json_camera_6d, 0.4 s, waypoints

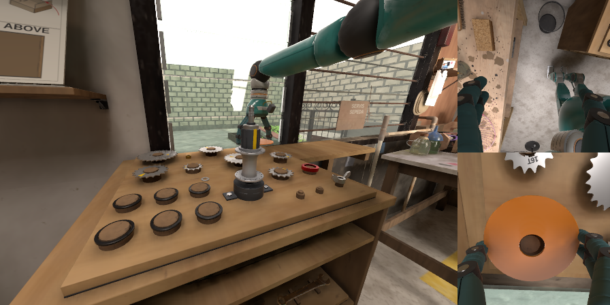R 100 -46 597, -4 97 25, -86 10 -49, 123, tips 0 -74 146, 12 66 146, -12 68 146. L -419 -146 -147, 0 96 27, 87 -14 48, 126, tips 0 75 145, 12 -74 147, -12 -74 147. Base. Head -30 16. Camera 180, 0 -96 -27
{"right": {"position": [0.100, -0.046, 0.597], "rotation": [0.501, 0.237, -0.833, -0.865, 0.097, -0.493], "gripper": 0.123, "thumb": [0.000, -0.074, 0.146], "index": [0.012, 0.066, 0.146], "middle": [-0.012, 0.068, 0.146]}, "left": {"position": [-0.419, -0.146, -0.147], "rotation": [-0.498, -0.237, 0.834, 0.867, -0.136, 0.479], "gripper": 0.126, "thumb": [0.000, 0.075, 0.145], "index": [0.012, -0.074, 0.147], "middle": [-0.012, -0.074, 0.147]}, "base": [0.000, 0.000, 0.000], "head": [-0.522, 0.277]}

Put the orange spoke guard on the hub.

{"right": {"position": [0.075, -0.099, 0.458], "rotation": [0.500, 0.194, -0.844, -0.866, 0.107, -0.489], "gripper": 0.109, "thumb": [0.000, -0.055, 0.151], "index": [0.012, 0.050, 0.149], "middle": [-0.012, 0.050, 0.149]}, "left": {"position": [-0.419, -0.146, -0.147], "rotation": [-0.498, -0.238, 0.834, 0.867, -0.135, 0.479], "gripper": 0.126, "thumb": [0.000, 0.075, 0.145], "index": [0.012, -0.074, 0.147], "middle": [-0.012, -0.074, 0.147]}, "base": [0.000, 0.000, 0.000], "head": [-0.521, 0.277]}
